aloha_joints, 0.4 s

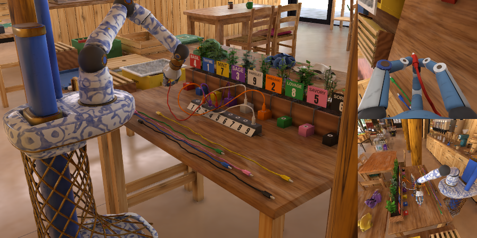R joints -40 56 -48 108 92 75 36, 518 188 898, 5 64 -77, -6 -76 -64, 3, tips 0 -19 145, 6 3 146, -4 0 145. Torso joints 578. Base. Camera -532 -1471 1505, 52 77 -38, 82 -57 -4
[-0.695, 0.981, -0.835, 1.882, 1.600, 1.307, 0.628, 0.02, 0.000, -0.019, 0.145, 0.006, 0.003, 0.146, -0.004, 0.000, 0.145, 0.578, 0.000, 0.000, 0.000]

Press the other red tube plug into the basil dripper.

[-0.698, 0.985, -0.843, 1.844, 1.560, 1.314, 0.648, 0.17, 0.000, 0.002, 0.134, -0.024, -0.014, 0.119, 0.026, -0.015, 0.119, 0.578, 0.000, 0.000, 0.000]
